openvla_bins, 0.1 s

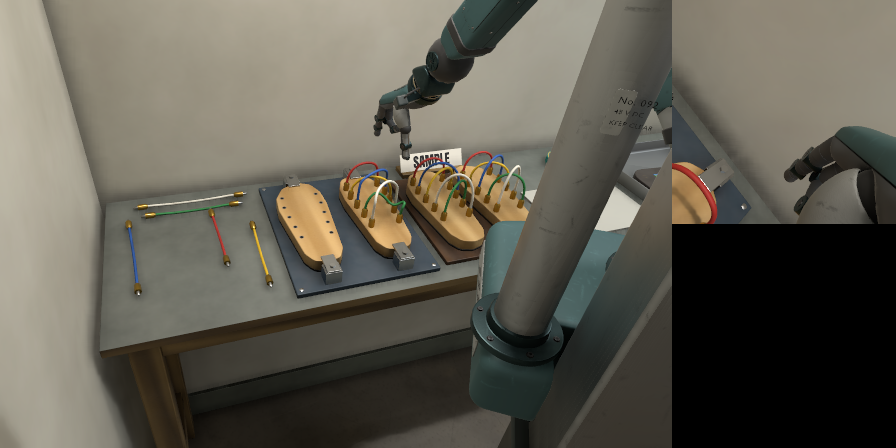R 114 -168 1023, -3 78 63, -47 -56 68, 60, tips 15 -3 125, 17 100 126, 5 44 89. Base. Camera 612, 6 -79 -61

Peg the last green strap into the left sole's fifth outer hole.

128 128 128 128 128 128 189 128 128 128 126 128 128 129 129 127 128 128 128
